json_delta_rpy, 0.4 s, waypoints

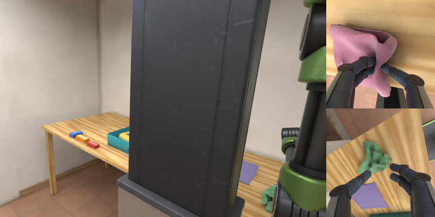R 476 -231 202, 17 0 -98, -92 34 -16, 38, tips 0 -28 146, 12 27 147, -12 27 147. L 384 105 26, 0 13 -99, 0 -99 -13, 5, tips 0 8 140, 12 -13 145, -12 -14 144. Base. Camera -430 -157 636, 81 54 -23, 56 -82 6

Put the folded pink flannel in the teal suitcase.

{"right": {"position": {"x": 0.8, "y": -0.1, "z": 0.3}, "thumb": {"thumb_x": 0.0, "thumb_y": 0.1, "thumb_z": 0.0}, "index": {"index_x": 0.0, "index_y": 0.1, "index_z": -0.1}, "middle": {"middle_x": 0.0, "middle_y": 0.1, "middle_z": -0.1}}, "left": {"position": {"x": 2.6, "y": 13.9, "z": 40.0}, "rotation": {"roll": 0.1, "pitch": 0.0, "yaw": 0.0}, "grip": 0.00, "thumb": {"thumb_x": 0.0, "thumb_y": -20.3, "thumb_z": -10.4}, "index": {"index_x": 0.0, "index_y": 20.9, "index_z": -9.7}, "middle": {"middle_x": 0.0, "middle_y": 21.0, "middle_z": -9.3}}, "base": {"forward": -0.1, "left": -0.3, "turn_left": 0.0}}
